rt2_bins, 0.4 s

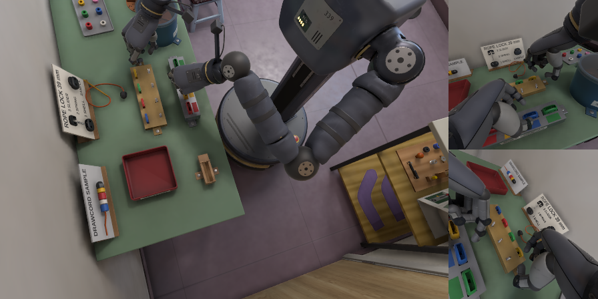R 539 -218 71, 4 1 -100, 95 32 4, 14, tips 17 27 106, 17 68 108, 7 43 74, -10 40 66, -21 39 59. L 475 -117 72, -11 -46 -88, -97 25 -1, 16, tips 15 -26 124, 15 -69 126, 6 -44 71, -10 -40 64, -22 -40 58. Base. Camera 708 272 812, -28 -16 -95, -82 55 15

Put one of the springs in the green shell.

0 129 132 121 130 120 128 229 128 126 127 129 125 127 128 128 128 128 129 126 128 128 128 140 171 150 116 133 137 212 128 128 128 128 128 128 128 128 130 128 128 129 128 128 128 128 128 128
